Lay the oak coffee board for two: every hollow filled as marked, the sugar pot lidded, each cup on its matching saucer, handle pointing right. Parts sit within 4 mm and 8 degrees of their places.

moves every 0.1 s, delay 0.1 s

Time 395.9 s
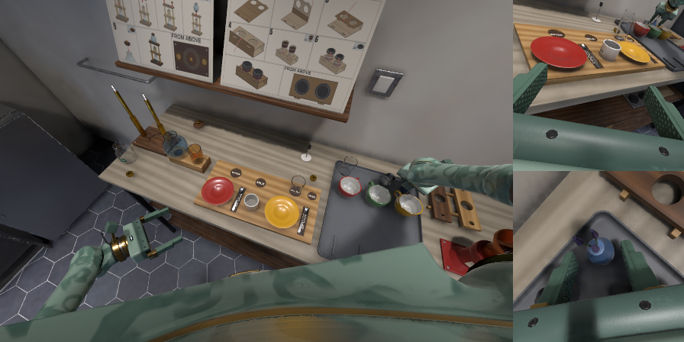C555 R657667353549581531553501415051e619568288 L436653306581520556558488420110e404604215

R505513503
R503507502
R502503501
hold
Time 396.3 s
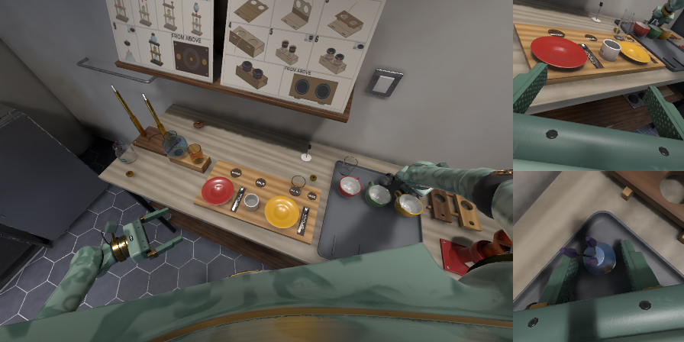C555 R659673354549581531553501415051e611576291 L436653306581520556558488420110e404604215

hold
R500499500500500500474
hold
hold
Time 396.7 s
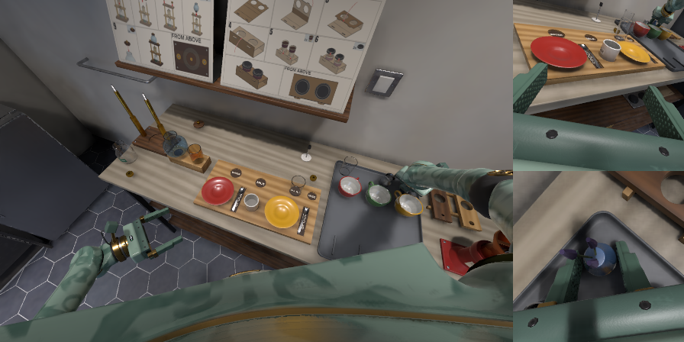C555 R659673354549581531553501415033e611576291 L436653306581520556558488420110e404604215

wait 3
R500495500
R499488501
R494474504500499500500e522472497
R487463509500496500500
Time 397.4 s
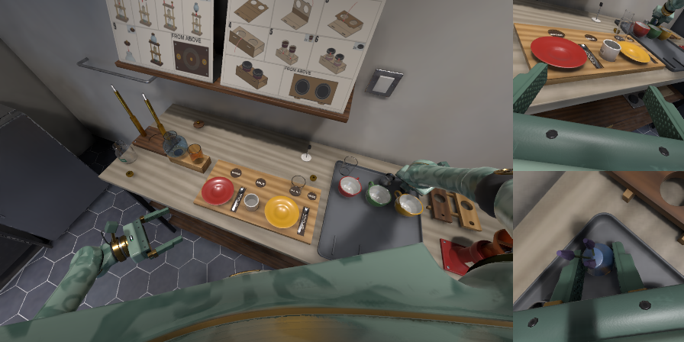C555 R659671354549581531553501415032e613574291 L436653306581520556558488420110e404604215

R477457516500492500500
R465457522500488501500
R453464521500485501500
R445474516500483500500
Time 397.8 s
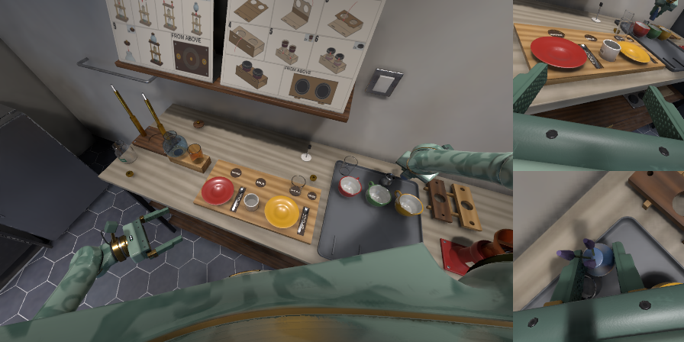C555 R649654361546581536561501421032e622560288 L436652306581520556558489420110e403604215

R439484506500480500500
R437491496500479500500
R436495490500477500500
R436498488500476500500
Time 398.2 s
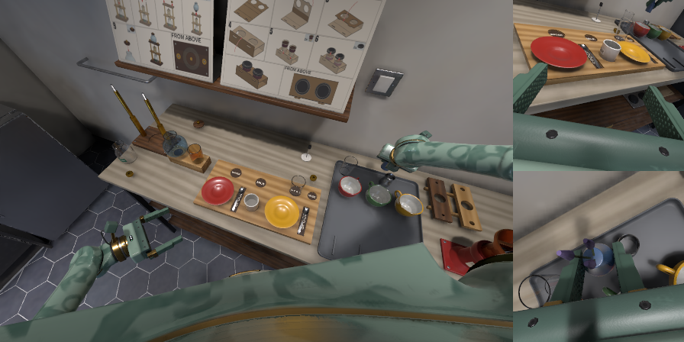C555 R625646364534581547580500441032e625555286 L436652306581520556558488420110e403604215

R436500486500474501500
R438502484500474501500
R439505482500473501500e497503503
R440510480500473500500
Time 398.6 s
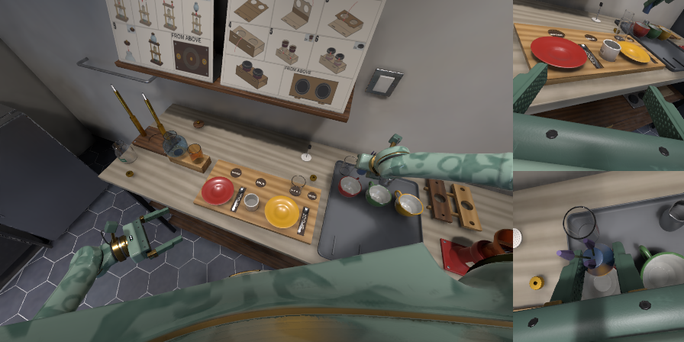C555 R599646358516581556596500472032e626556285 L436652306581520556558488420110e404604215

R442516477500474500500
R447523475500476500500
R455528474500478501500
R466529477499482501500
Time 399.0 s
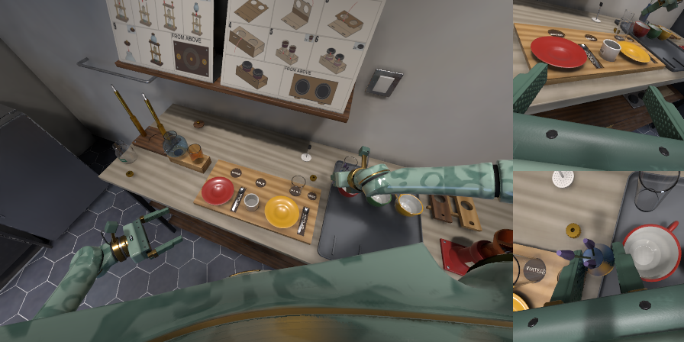C555 R572654348492581558599500513032e621563288 L436653306581520556558488420110e404604215

R479523482499488500500
R489515489500493500500
R496507494
hold
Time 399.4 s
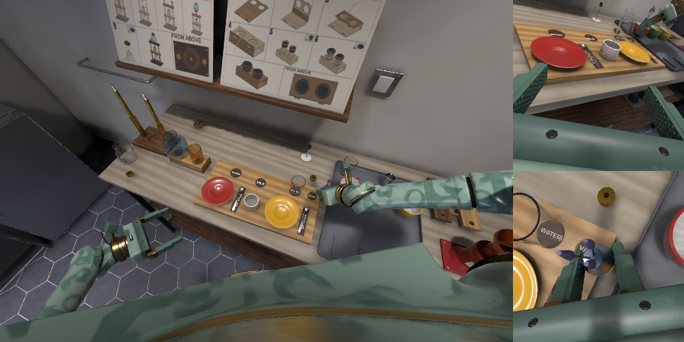C555 R565662342484581556596500528032e619567288 L436653306581520556558488420110e404604215

R500500500
hold
R499500501
R495500503
R491502506
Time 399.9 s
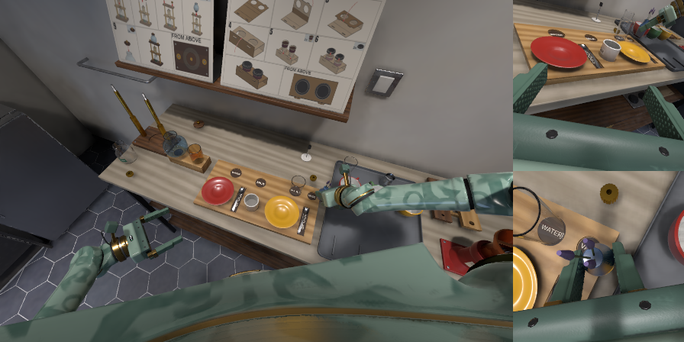C555 R564663342483581556596500529032e619568288 L436653306581520556558488420110e404604215

R487506509
R485511510
R489513507
R495513503
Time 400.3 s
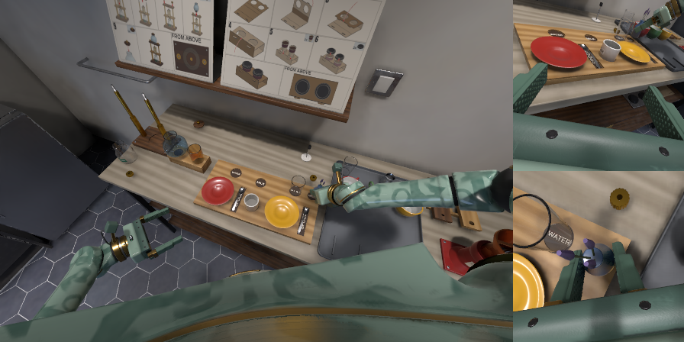C555 R559666345483581556596500529032e614571291 L436653306581520556558488420110e404604215

R499510500
R500506499
R500503500
hold
